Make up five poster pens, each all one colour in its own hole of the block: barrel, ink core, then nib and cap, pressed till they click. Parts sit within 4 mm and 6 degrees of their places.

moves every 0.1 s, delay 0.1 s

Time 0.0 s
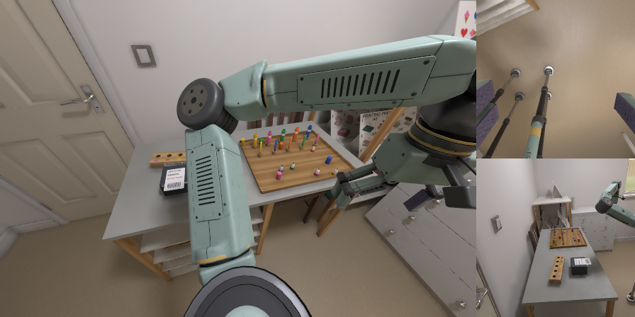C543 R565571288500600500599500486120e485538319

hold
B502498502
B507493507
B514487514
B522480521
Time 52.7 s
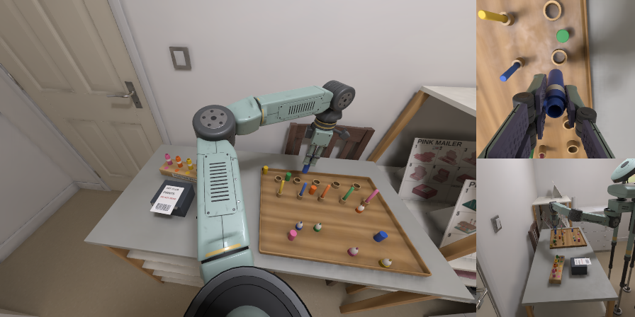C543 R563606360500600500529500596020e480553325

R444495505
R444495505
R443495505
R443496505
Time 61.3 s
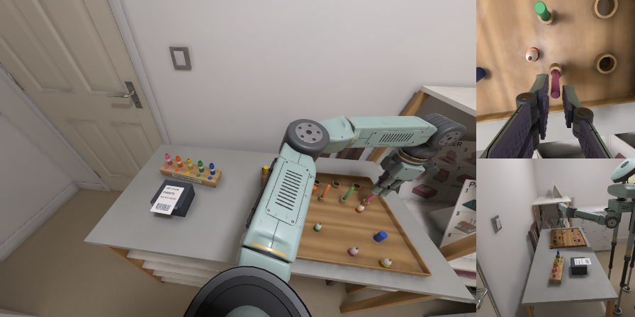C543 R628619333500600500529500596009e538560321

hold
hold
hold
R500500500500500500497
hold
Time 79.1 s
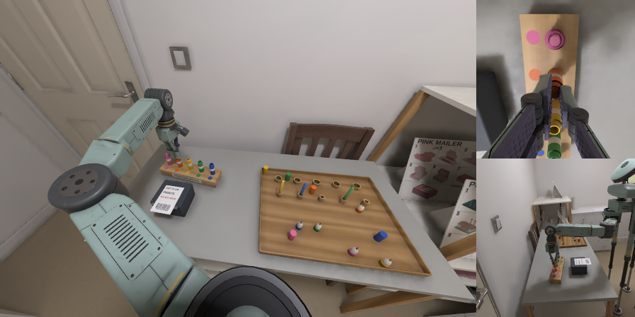C543 R431617381499600499529501596008e427568293

hold
R500499500500500500520
hold
R500500500
hold
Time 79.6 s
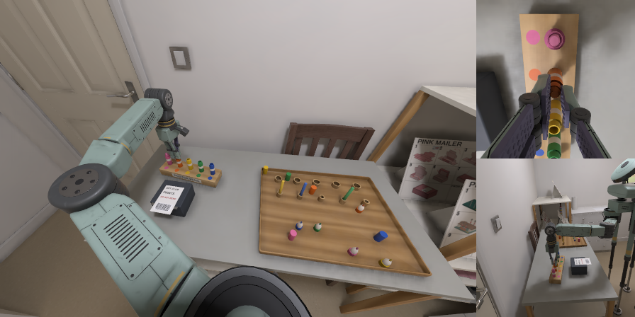C543 R431617382499600499529501596018e427568293

hold
hold
hold
hold
R502487499
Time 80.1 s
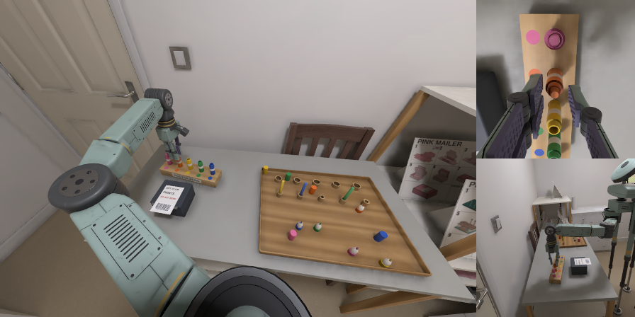C543 R431617381499600499529501596028e427568293

R507475497
R522472493
R538477488
R546486485
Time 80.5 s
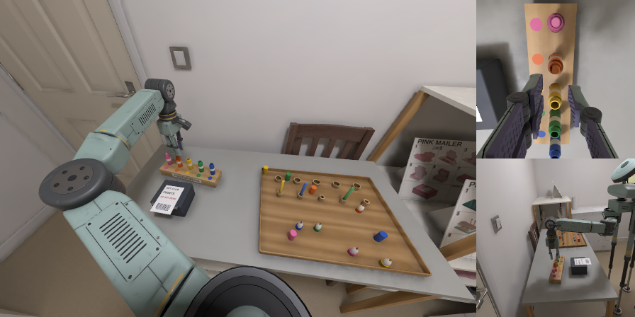C543 R440607379499600499529501596028e428563291

R550493484500500499500
R550498484
R552500483
R552502483
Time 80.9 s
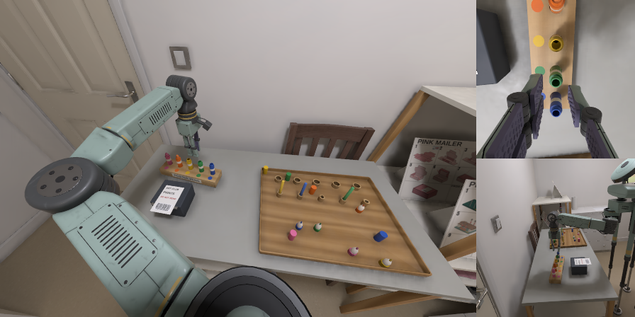C543 R461605371499600500529501596028e427561290

R550502484500500499500
R550502485
R551502484
R552502483
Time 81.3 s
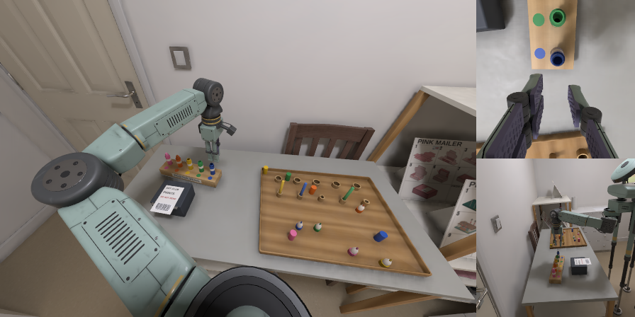C543 R483606364499600500529500596028e430560293

R550502484
R551502484
R550502484
R551502484
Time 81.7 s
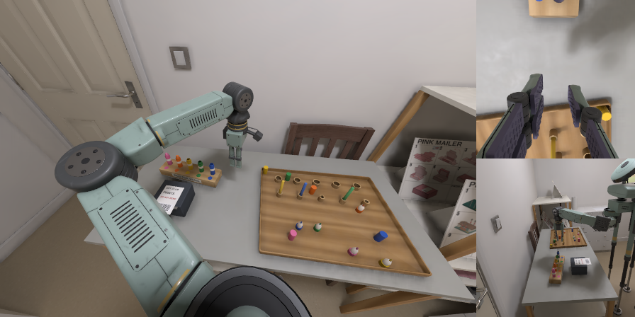C543 R504607357499600500529500596028e436557300

R550502484
R551502484
R551503484
R549505484
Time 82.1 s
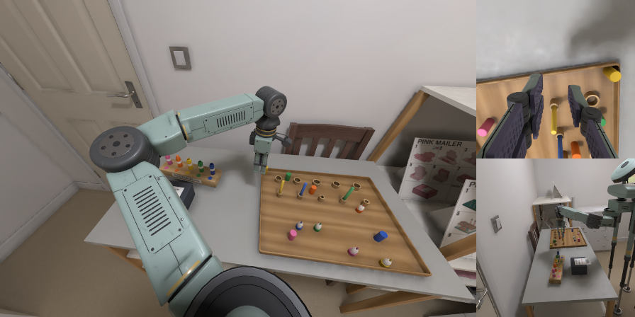C543 R526608350499600500529500596028e446555309

R549508484
R538511488
R525512492
R511508496
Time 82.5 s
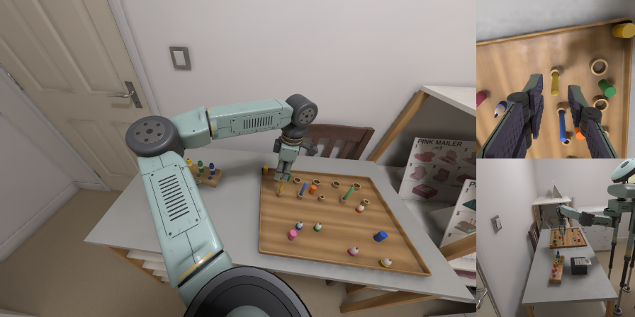C543 R542612345499600500529500596028e457555316

R503503499
hold
hold
R501505500
R502511499500500500488
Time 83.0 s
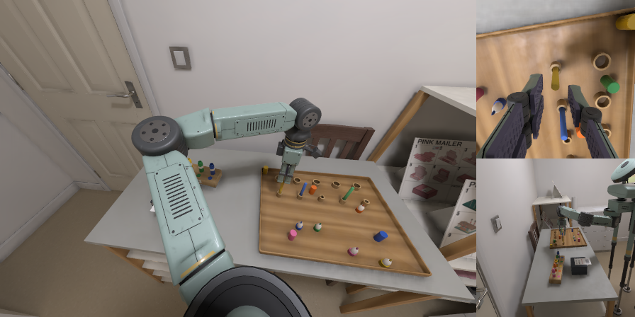C543 R543613344500600500529500596028e457556317

R501514499
R500513500
R499508500
R500503500
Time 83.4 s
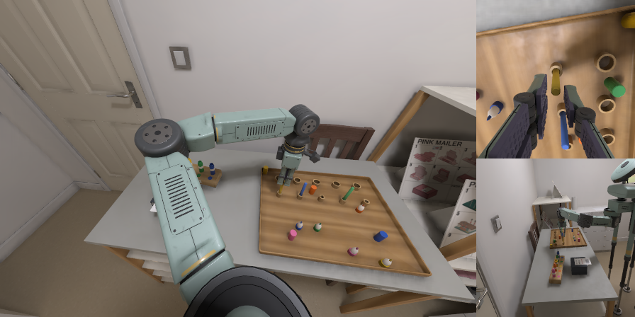C543 R543619344500600500529500596016e457558317

hold
R500500500500500500492
hold
hold
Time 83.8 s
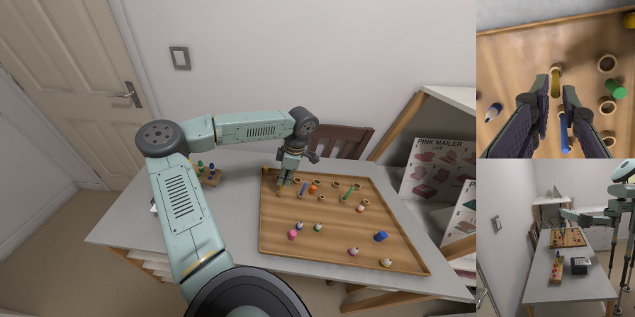C543 R543619344500600500529500596010e457558317

hold
hold
hold
R500500500500500500497
hold
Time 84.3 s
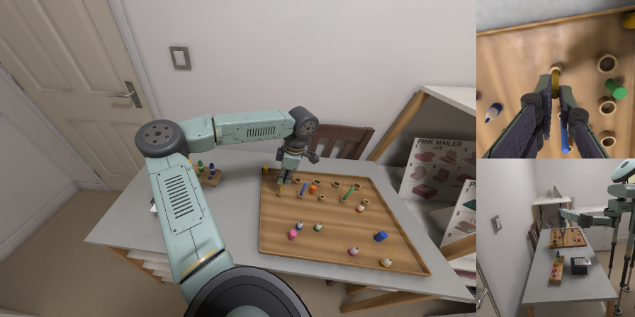C543 R543619344500600500529500596008e457558317

hold
hold
hold
R500486500
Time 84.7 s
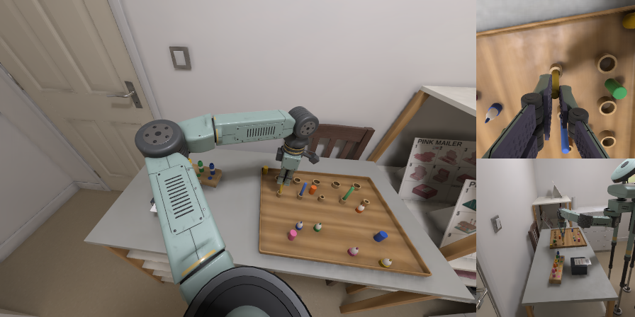C543 R543619344500600500529500596007e457558317

R499471500
R494458502
R487455505
R471464510
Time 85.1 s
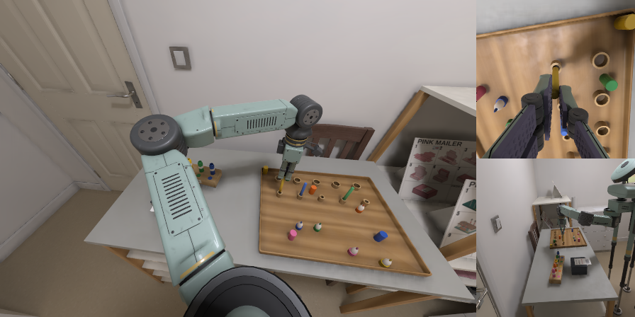C543 R542606345500600500529500596007e456551314

R456478514500500500500
R447487517
R446491517
R445493517
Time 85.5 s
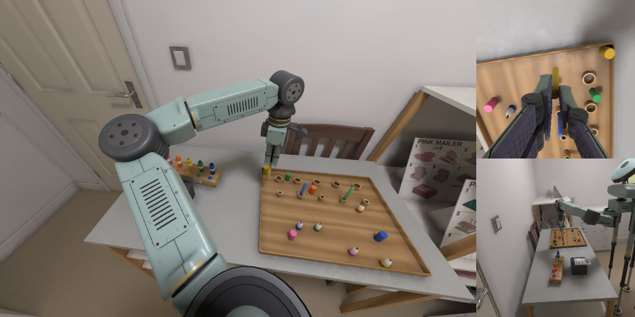C543 R523596351500600500529500596007e444551305

R446494517
R446494518
R446494518
R446494517
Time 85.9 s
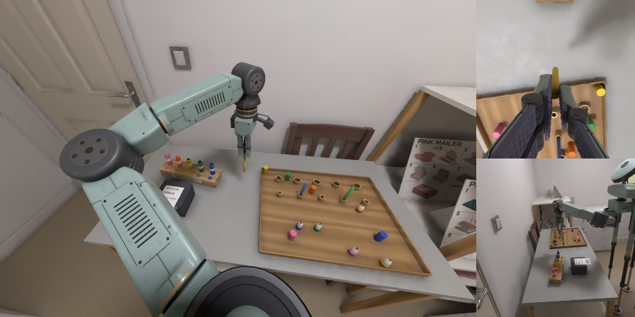C543 R500593358500600500529500596007e435554297

R446494517e488496483
R447494517e491490483
R447494517e493493487
R446495518e495499492
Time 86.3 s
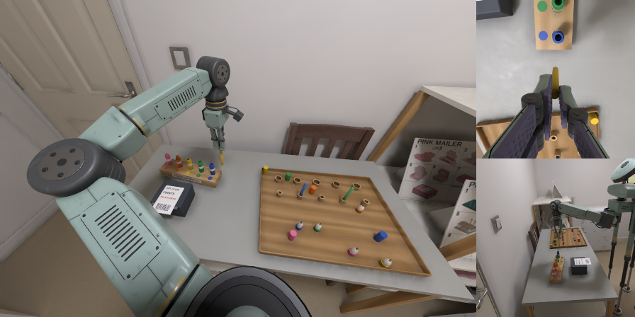C543 R477591366500600500529500596007e431552291

R445495518
R446496518
R450498516
R459502513
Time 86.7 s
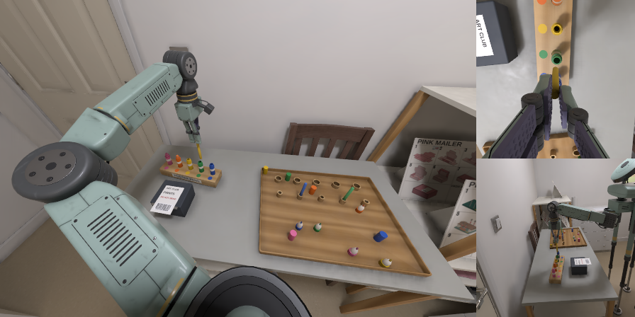C543 R454589373500600500529500596007e430553290

R472505510
R486504506
hold
R500500500
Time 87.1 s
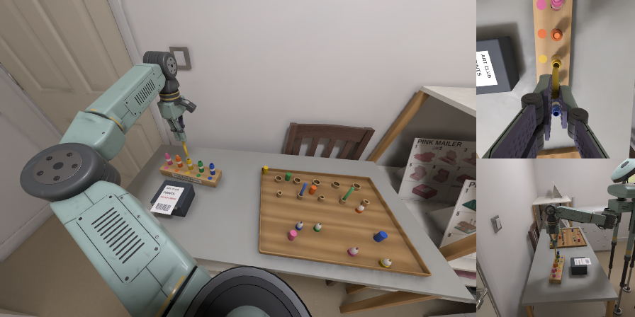C543 R444590377500600500529500596007e430554291

R500500500
R500501500
R501507501
R501514501
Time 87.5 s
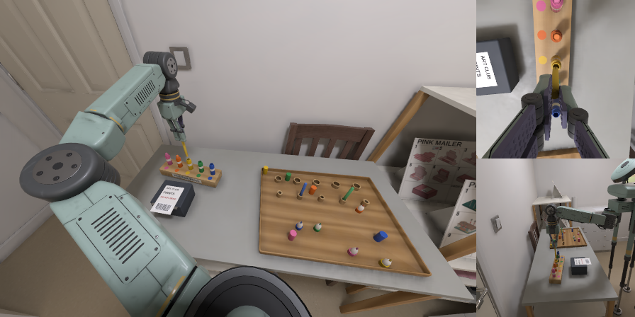C543 R444591377500600500529500596007e430555291

R501516500
R500517500
R500526500
R500538500
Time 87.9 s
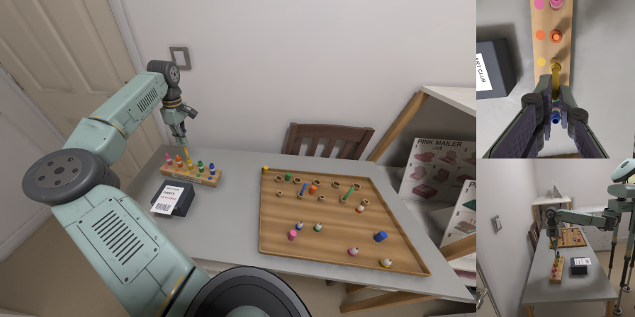C543 R444598377500600500529500596007e428559290

R500544500
R500542500
R500528500
R500514500
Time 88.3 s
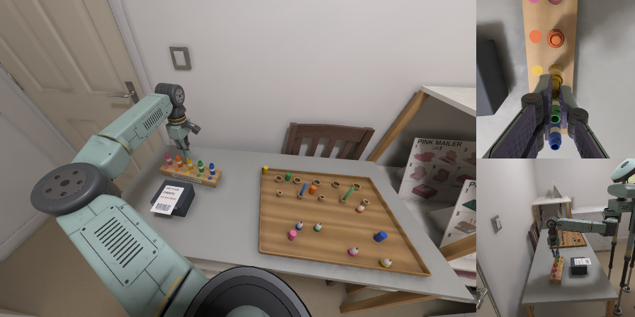C543 R444616377500600500529500596007e426567289

hold
hold
hold
hold
R500500500500500500521
